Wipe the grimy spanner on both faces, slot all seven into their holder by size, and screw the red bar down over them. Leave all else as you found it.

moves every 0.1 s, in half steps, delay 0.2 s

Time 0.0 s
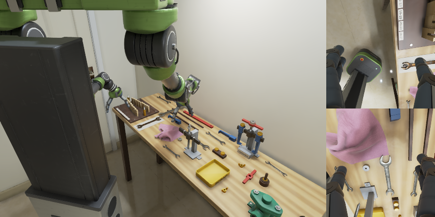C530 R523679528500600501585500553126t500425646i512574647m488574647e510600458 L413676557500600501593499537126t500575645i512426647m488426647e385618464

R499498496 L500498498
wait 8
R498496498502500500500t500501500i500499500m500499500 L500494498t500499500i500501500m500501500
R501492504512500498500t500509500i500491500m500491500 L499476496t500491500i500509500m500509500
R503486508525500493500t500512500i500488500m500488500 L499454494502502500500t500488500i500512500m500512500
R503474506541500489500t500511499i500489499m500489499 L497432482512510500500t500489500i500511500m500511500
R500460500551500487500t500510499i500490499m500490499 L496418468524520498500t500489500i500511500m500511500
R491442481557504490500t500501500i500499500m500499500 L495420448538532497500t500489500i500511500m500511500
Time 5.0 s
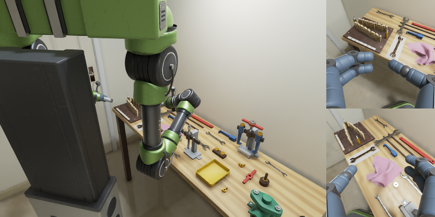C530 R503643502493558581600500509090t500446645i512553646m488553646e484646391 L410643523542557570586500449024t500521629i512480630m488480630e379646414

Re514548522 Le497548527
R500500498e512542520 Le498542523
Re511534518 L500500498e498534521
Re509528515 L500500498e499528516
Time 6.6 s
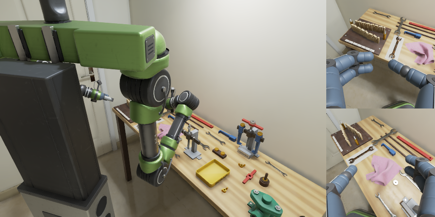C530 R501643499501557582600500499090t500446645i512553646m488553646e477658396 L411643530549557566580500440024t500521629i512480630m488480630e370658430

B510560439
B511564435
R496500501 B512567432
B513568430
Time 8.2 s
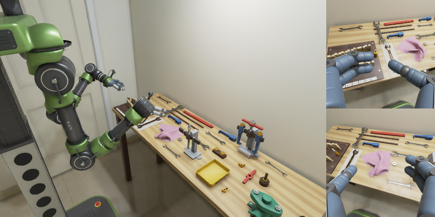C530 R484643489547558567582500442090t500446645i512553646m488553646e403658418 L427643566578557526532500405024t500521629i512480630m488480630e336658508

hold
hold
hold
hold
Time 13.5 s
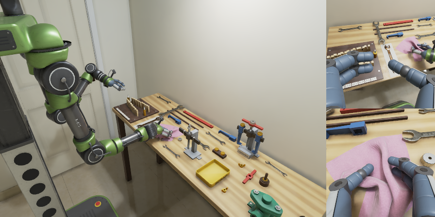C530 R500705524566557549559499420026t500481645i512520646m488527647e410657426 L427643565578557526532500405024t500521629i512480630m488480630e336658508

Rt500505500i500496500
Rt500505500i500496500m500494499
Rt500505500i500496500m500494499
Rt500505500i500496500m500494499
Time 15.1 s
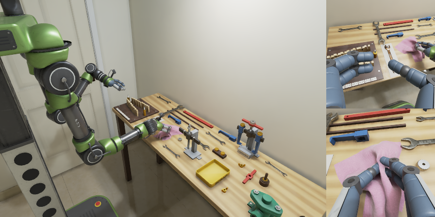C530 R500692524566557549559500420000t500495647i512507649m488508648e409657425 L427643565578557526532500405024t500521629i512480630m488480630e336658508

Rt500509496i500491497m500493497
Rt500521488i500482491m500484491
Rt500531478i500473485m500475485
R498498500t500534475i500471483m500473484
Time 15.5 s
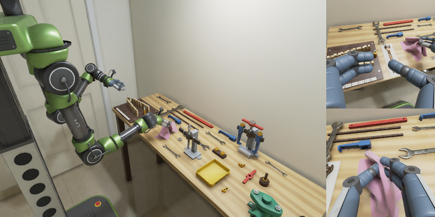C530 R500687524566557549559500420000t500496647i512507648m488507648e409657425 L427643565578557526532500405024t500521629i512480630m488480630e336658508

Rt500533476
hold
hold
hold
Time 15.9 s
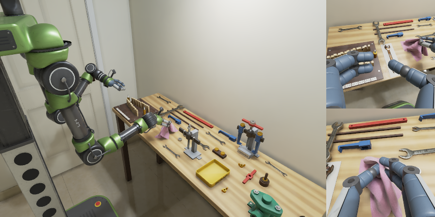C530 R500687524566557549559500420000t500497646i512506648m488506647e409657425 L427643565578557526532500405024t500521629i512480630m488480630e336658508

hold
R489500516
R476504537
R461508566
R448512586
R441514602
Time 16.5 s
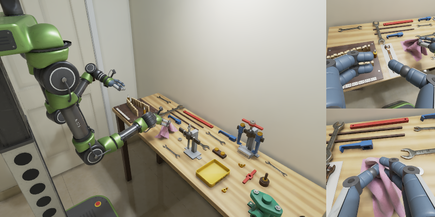C530 R497688530566557549559500419000t500497646i512506648m488506647e410657426 L427643565578557526532500405024t500521629i512480630m488480630e336658508

R434518607
R432530608
R431540602
R435548591
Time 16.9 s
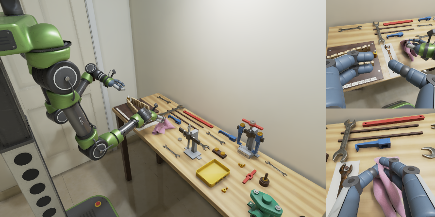C530 R487692548566557548559499419000t500497646i512506648m488506647e412656434 L427643565578557526532500405024t500521629i512480630m488480630e336658508

R442550575500500500500
R457550554
R471544534
R484530515
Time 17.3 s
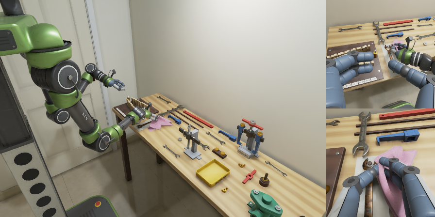C530 R478699561567557548559499419000t500497646i512506648m488506647e414653444 L427643565578557526532500405024t500521629i512480630m488480630e336658508

hold
R496510499500500502500
hold
hold
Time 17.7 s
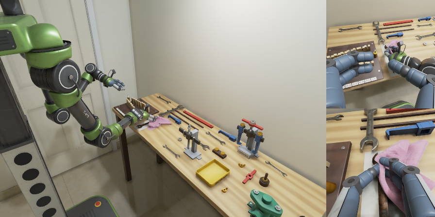C530 R476703564567556548559500419000t500497646i512506648m488506647e414652446 L427643565578557526532500405024t500521629i512480630m488480630e336658508

hold
R512508508
R529504517
R547500522
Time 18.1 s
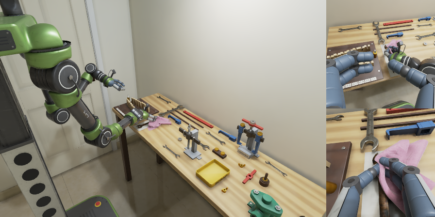C530 R476703565567556548559500419000t500497646i512506648m488506647e414652447 L427643565578557526532500405024t500521629i512480630m488480630e336658508

R555496523
R557494522
R564496529t500532477
R542506521t500530479i500473485m500476487
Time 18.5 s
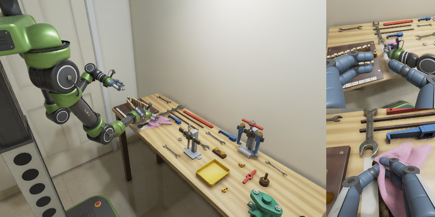C530 R484702569566557548559500419000t500497646i512506648m488505646e419649452 L427643565578557526532500405024t500521629i512480630m488480630e336658508

R515508505t500525484i500478488m500480490
R484504491t500520489i500482492m500485494
R462504478
R446506471t500523486i500480490m500483492
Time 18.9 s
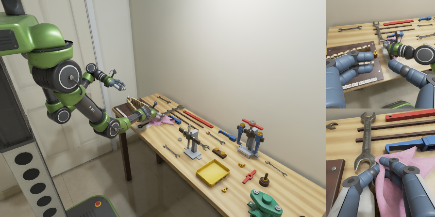C530 R487703571567557548559500419000t500497646i512506648m488505646e422647456 L427643565578557526532500405024t500521629i512480630m488480630e336658508

R439506466t500526483i500477488m500480490
R434506459t500529480i500475486m500478488
R428508450t500531477i500473484m500476486
R420508441t500532476i500472483m500475485
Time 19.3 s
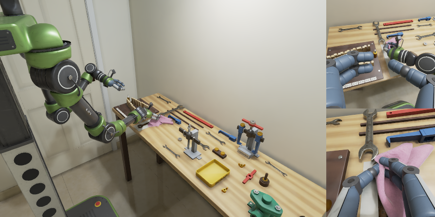C530 R479702567567556548559500419000t500497646i512506648m488505646e416651449 L427643565578557526532500405024t500521629i512480630m488480630e336658508

R418508437
R418506437m500475486
R420506437
R420506437
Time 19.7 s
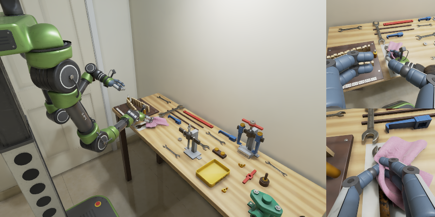C530 R466703558567556549559500419000t500497646i512506648m488505646e409656437 L427643565578557526532500405024t500521629i512480630m488480630e336658508

R424506436
R432506439
R445506443
R466504457
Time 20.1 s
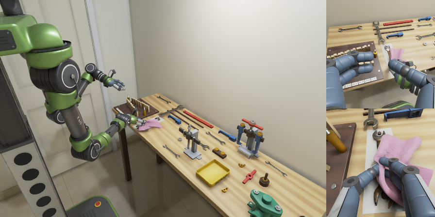C530 R453703548567556549559500419000t500497646i512506648m488505646e404658425 L427643565578557526532500405024t500521629i512480630m488480630e336658508

R486504476
R500506500
R515506518
R537506536
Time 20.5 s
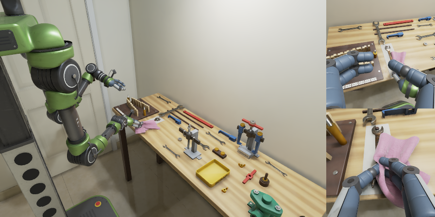C530 R452703546567556549559500419000t500497646i512506647m488505647e402658421 L428643565578557526532500405024t500521629i512480630m488480630e336658508

R557508549
R571506555
R575506554
R577506553
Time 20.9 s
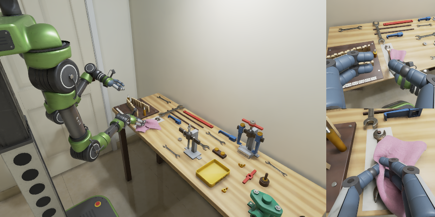C530 R459703553567556549559500419000t500497646i512506647m488505646e406657431 L427643565578557526532500405024t500521629i512480630m488480630e336658508

R576506551
R576506551
R575504548
R570500540
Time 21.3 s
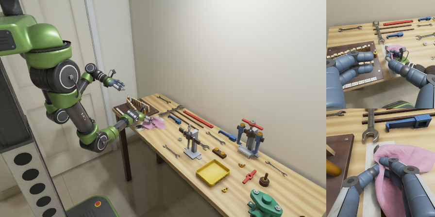C530 R474703564567557548559500419000t500497646i512506647m488505646e412654443 L427643565578557526532500405024t500521629i512480630m488480630e336658508

R566496531
R559494526
R566496529
R547506522t500531479i500474485m500478488
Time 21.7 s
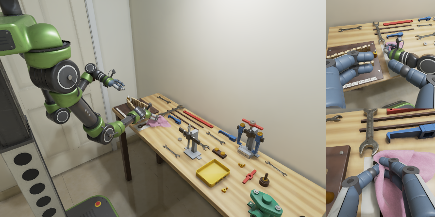C530 R484702569566557548559500419000t500497645i512505647m488504645e419650452 L427643564578557526532500405024t500521629i512480630m488480630e336658508

R518510507t500526484i500478488m500482491
R484506491t500520489i500483492m500486494
R458502479t500519490i500484492m500487495
R442504470t500522488i500482491m500485494
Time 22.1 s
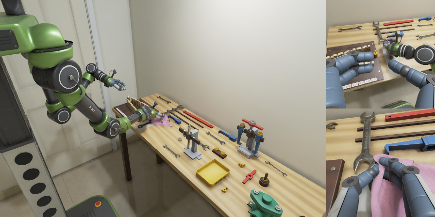C530 R489703571567557548559500419000t500496646i512505647m488504645e422647456 L428644565578557526532500405024t500521629i512480630m488480630e336658508

R435506465t500525485i500479489m500483492
R431506457t500528482i500477487m500480490
R424508449t500530479i500474485m500478488
R418508439t500533476i500472483m500476486
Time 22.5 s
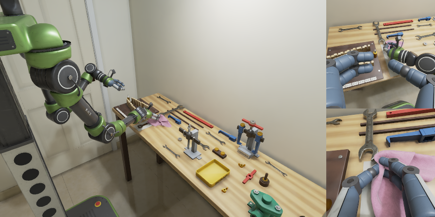C530 R479702567567556549559500419000t500496646i512505647m488504646e416651449 L427643565578557526532500405024t500521629i512480630m488480630e336658508

R415506436
R415506434
R415506434t500533477
R417506435
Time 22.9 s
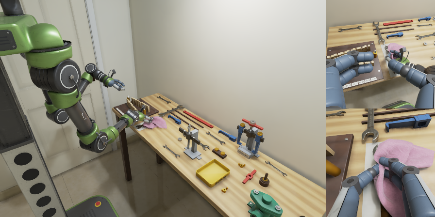C530 R466703557567556549559500419000t500497646i512505647m488504646e409656437 L427643565578557526532500405024t500521629i512480630m488480630e336658508

R423506434
R434506437
R449504442
R474502466
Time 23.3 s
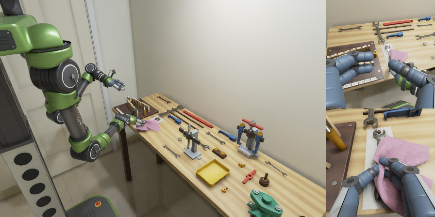C530 R453703548567556549559500419000t500497646i512505647m488504646e403658424 L427643565578557526532500405024t500521629i512480630m488480630e336658508

R499504492
R524506522
R542508539
R556508551
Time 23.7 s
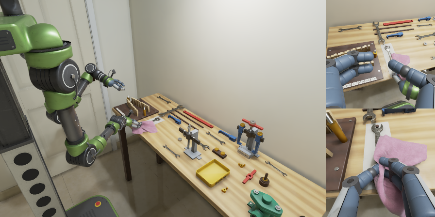C530 R451703545567557549559500419000t500497646i512505647m488504646e402658422 L427643565578557526532500405024t500521629i512480630m488480630e336658508

R566506553
R575506554
R578506553
R579506555
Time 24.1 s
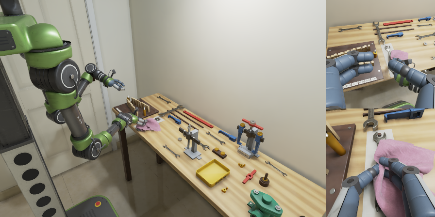C530 R463703556567557548559500419000t500497646i512505647m488504645e407656433 L427643565578557526532500405024t500521629i512480630m488480630e336658508

R572506548
R532506519
R485506484
R446506457
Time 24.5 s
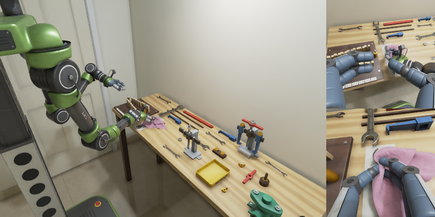C530 R473703563567557548559500419000t500497646i512505647m488504645e413653444 L427643565578557526532500405024t500521629i512480630m488480630e336658508

R424506440
R417506435
R417506433
R420506437
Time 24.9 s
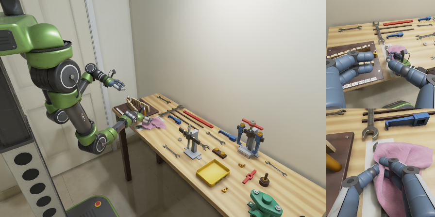C530 R462703555567556549559500419000t500497646i512505647m488504646e407656435 L427643565578557526532500405024t500521629i512480630m488480630e336658508

R424506438
R431506443
R440500446
R452482458
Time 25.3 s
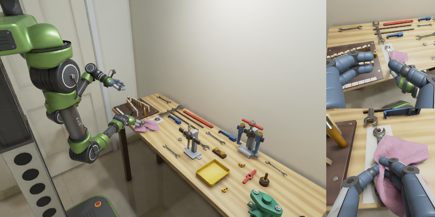C530 R451703547567556549559500419000t500497646i512505647m488504646e403658423 L427643565578557526532500405024t500521629i512480630m488480630e336658508

R469452473
R493412497
R517388513t500528481i500476486m500480489
R545382525t500523486i500481490m500484492
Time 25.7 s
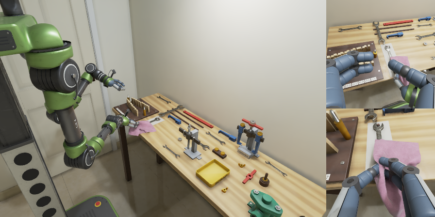C530 R445696542566557548559500419000t500497646i512505647m488504646e401658416 L427643565578557526532500405024t500521629i512480630m488480630e336658508

R560392528t500518491i500485493m500489495
R550426520
R528460509
hold
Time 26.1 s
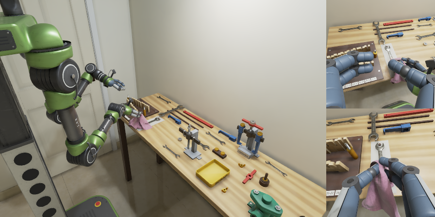C530 R454678547566557548559500419000t500497646i512506648m488504646e403658423 L427643565578557526532500405024t500521629i512480630m488480630e336658508

hold
hold
hold
hold
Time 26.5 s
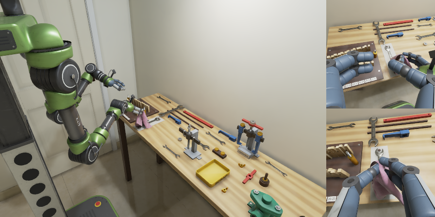C530 R455677547566557548559500419000t500497646i512506648m488504646e403658424 L427643565578557526532500405024t500521629i512480630m488480630e336658508

hold
hold
R543490488
R585482477
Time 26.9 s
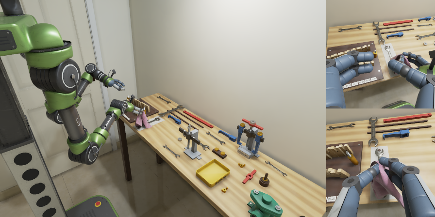C530 R455677547566557548559500419000t500497646i512506648m488504646e403658424 L427643565578557526532500405024t500521629i512480630m488480630e336658508

R621486462
R629498451
R630506444
R628508443
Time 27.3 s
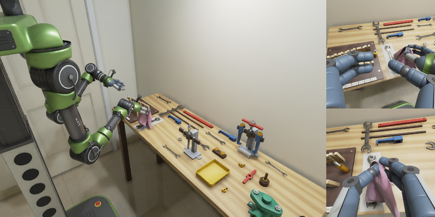C530 R471676542566557548559500419000t500497646i512506648m488504646e405658425 L427643565578557526532500405024t500521629i512480630m488480630e336658508

R622510444
R615510447
R596508457
R573506465
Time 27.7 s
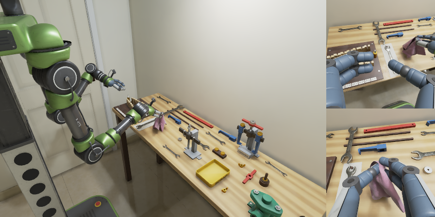C530 R493677532566557549559500419000t500497646i512506648m488504646e409657427 L427643565578557526532500405024t500521629i512480630m488480630e336658508

R543502478500500500500
R520500488
hold
hold
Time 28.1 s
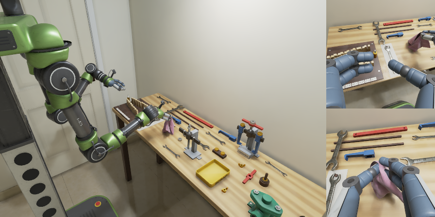C530 R503678528566557549559500419000t500497646i512506648m488504646e413657428 L427643565578557526532500405024t500521629i512480630m488480630e336658508

hold
hold
hold
hold
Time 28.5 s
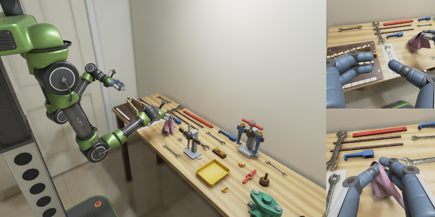C530 R503678528566557549559500419000t500497646i512506648m488504646e413657428 L427643565578557526532500405024t500521629i512480630m488480630e336658508

hold
hold
hold
hold
hold
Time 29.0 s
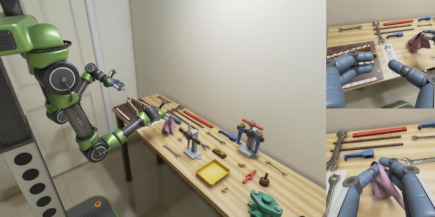C530 R503678528566557549559500419000t500497646i512506648m488504646e413657428 L427643565578557526532500405024t500521629i512480630m488480630e336658508

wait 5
R498518498
R498540498
R498564498
R498578498
R500586498
